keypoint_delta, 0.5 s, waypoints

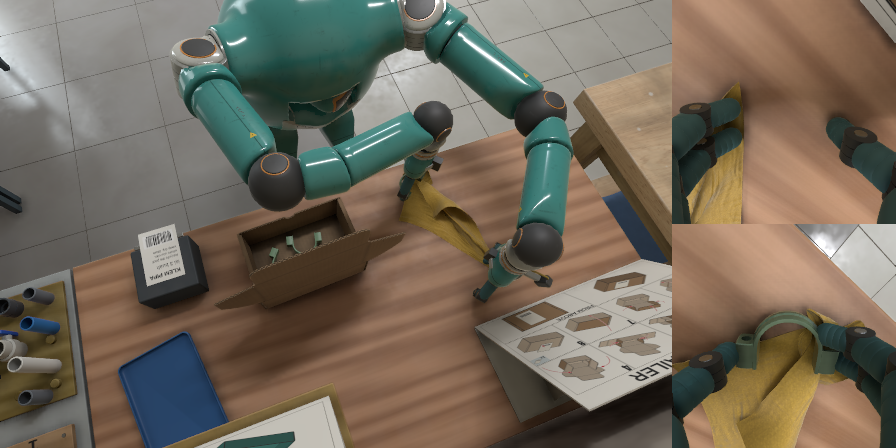R 184 839 427, 2 100 -1, 48 0 88, 58, tips 0 -40 145, 12 30 146, -12 42 147. L 332 849 205, 0 100 1, -51 1 -86, 60, tips 0 39 146, 12 -38 146, -12 -38 146. Base. Camera 1646, 1 93 36, 100 -1 0

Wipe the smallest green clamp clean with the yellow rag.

R529476474505500513490500487t500534491i500482495m500471495 L504516501495499494500502502t500501500i500502500m500495502 B500500500
